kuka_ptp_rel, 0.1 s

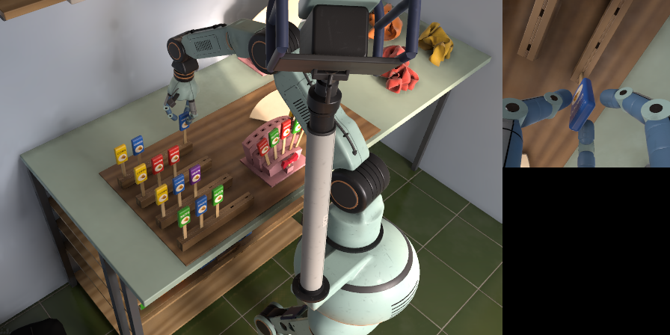R joints -6 36 77 3 57 5, 575 75 155, 1 5 -100, 100 -1 1, 33, tips 0 -25 146, 21 13 146, -21 12 146. Torso joints 271. Base. Camera -436 800 1242, 48 -50 -73, -67 -74 6

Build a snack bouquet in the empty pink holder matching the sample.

PTP_REL {A1 0.05, A2 0.15, A3 -0.22, A4 0.01, A5 0.06, A6 -0.14}
GRIP(24.5)
